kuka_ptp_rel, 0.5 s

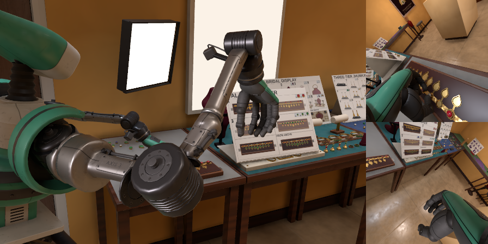R joints 126 85 -79 100 -88 102 -166, 419 -442 338, -19 0 -98, 98 0 -19, 36, tips 15 21 124, 21 72 125, 4 72 125, -12 73 122, -27 75 109. L joints 75 39 -77 104 61 -52 15, 521 3 37, 5 -5 -100, -64 77 -7, 3, tips 17 -34 106, 18 -60 108, 7 -43 74, -10 -40 65, -21 -39 59. Torso joints 221. Base. Camera -219 -862 600, 67 67 -31, 71 -70 2

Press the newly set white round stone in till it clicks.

R: GRIP(36.3)
L: PTP_REL {A1 -0.33, A2 -0.08, A3 -0.12, A4 -0.60, A5 -0.03, A6 0.50, A7 -0.50}
L: GRIP(0.5)
L: SET_thumb({thumb_x 0.0, thumb_y -2.7, thumb_z 0.1})
L: SET_index({index_x 0.7, index_y 6.9, index_z -0.4})
